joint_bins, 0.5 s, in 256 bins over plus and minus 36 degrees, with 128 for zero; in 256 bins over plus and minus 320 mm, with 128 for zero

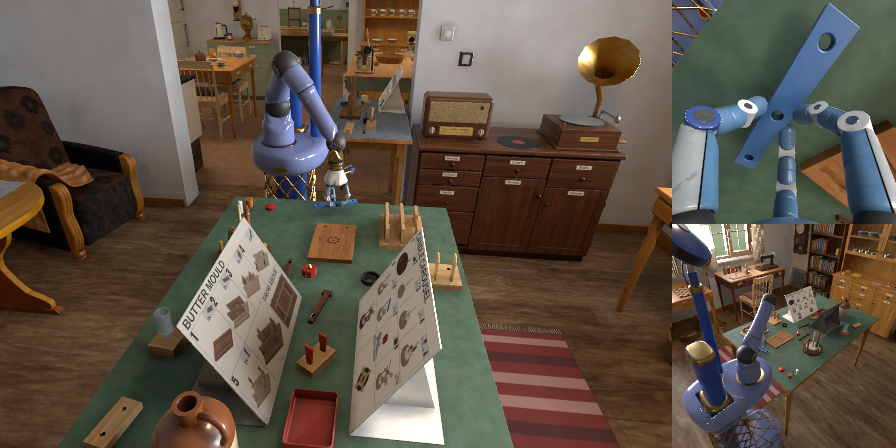R joints -17 48 32 114 -47 31 63, 363 289 46, 0 1 -100, 94 35 1, 23, tips 0 -26 146, 12 11 143, -12 11 143. Torso joints 574. Base. Camera 1867 427 801, -87 -8 -49, -10 100 1

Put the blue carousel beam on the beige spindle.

173 76 182 125 180 183 85 15 128 128 128 128 128 128 128 128 128 128 128 128 128
